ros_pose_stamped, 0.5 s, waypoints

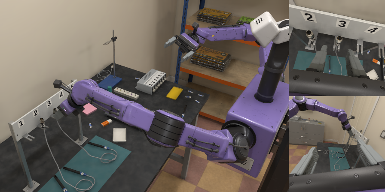R 477 -68 472, 9 99 -7, 93 -6 36, 94. L 686 433 337, 65 6 -76, 9 -100 0, 46. Camera -65 989 1076, 44 -68 -59, -82 -57 4
right_pose: {position: {x: 0.4767, y: -0.0681, z: 0.4721}, orientation: {x: -0.439, y: -0.585, z: -0.579, w: 0.360}}
right_gripper: {position: 0.0940}
left_pose: {position: {x: 0.6859, y: 0.4328, z: 0.3369}, orientation: {x: -0.937, y: -0.043, z: -0.348, w: 0.014}}
left_gripper: {position: 0.0464}

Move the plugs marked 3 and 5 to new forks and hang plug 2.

right_pose: {position: {x: 0.4772, y: -0.0681, z: 0.4718}, orientation: {x: -0.440, y: -0.584, z: -0.579, w: 0.360}}
left_pose: {position: {x: 0.6731, y: 0.4317, z: 0.3416}, orientation: {x: -0.938, y: -0.043, z: -0.343, w: 0.014}}
